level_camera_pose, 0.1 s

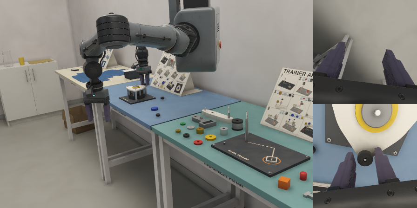R -115 505 2123, 0 100 1, -80 -1 60, 35. L -270 429 1236, 0 100 0, -97 0 25, 67. Base. Camera 601, -2 30 95, 100 7 0
R471626781500600501420499560035 L433607559500600500403500525067 B500500500

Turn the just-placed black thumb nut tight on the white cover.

R471626781500600500418500557001
